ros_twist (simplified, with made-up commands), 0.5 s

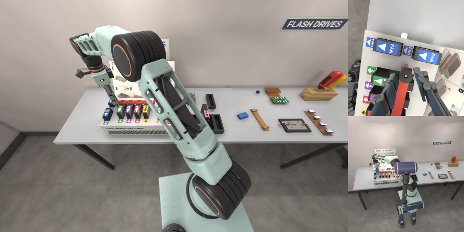R 538 380 196, 0 0 -100, 94 33 0, 36. Base. Head -9 53. Camera -7 123 687, 60 -9 -79, -15 -99 0

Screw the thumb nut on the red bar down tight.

twist: {linear: {x: -0.001, y: 0.000, z: -0.001}, angular: {x: 0.00, y: 0.01, z: 2.24}}
gripper: {position: 0.036}
cmd_vel: {linear: {x: 0.000, y: 0.000}, angular: {z: 0.000}}
head: {pan: 0.00, tilt: 0.00}
